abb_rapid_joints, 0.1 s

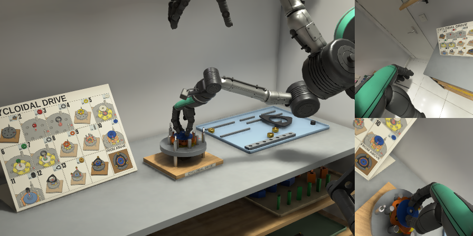R joints 29 24 -18 93 -4 -92 58, 559 -317 919, 1 -3 -100, 68 -73 3, 17, tips 16 30 124, 23 62 125, 7 61 125, -10 43 56, -22 42 51. L joints 98 27 -38 79 52 -115 30, 540 188 1366, 0 0 -100, -100 0 0, 96, tips 15 12 123, 21 -106 124, 4 -106 125, -13 -107 122, -28 -104 102. Torso joints 329. Base. Camera 624 1384 1572, -3 -94 -34, -100 3 0
T_ROB_R: MoveAbsJ [29.0,23.8,-17.6,92.6,-4.2,-92.0,57.8], vmax, fine, tool0;
T_ROB_R: g_MoveTo 16.9;
T_ROB_R: Set_thumb [15.8,29.8,124.1];
T_ROB_R: Set_index [23.2,62.1,124.6];
T_ROB_R: Set_middle [6.8,61.3,125.0];
T_ROB_R: Set_ring [-9.9,43.2,55.6];
T_ROB_R: Set_little [-21.9,42.1,50.7];
T_ROB_L: MoveAbsJ [97.9,26.9,-38.4,79.3,51.8,-115.1,30.2], vmax, fine, tool0;
T_ROB_L: g_MoveTo 96.0;
T_ROB_L: Set_thumb [15.1,12.0,123.1];
T_ROB_L: Set_index [21.1,-105.7,124.2];
T_ROB_L: Set_middle [4.0,-106.2,125.3];
T_ROB_L: Set_ring [-12.5,-106.9,121.5];
T_ROB_L: Set_little [-28.1,-104.4,102.2];
Set_torso [328.6];
Set_base [0.0,0.0,0.0];

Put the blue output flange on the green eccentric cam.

T_ROB_R: MoveAbsJ [28.7,23.6,-17.7,92.1,-4.5,-91.3,58.1], vmax, fine, tool0;
T_ROB_R: g_MoveTo 1.9;
T_ROB_R: Set_thumb [16.1,41.3,121.0];
T_ROB_R: Set_index [22.1,56.2,122.7];
T_ROB_R: Set_middle [6.6,56.7,123.2];
T_ROB_R: Set_ring [-10.3,42.8,55.8];
T_ROB_R: Set_little [-21.3,41.3,51.4];
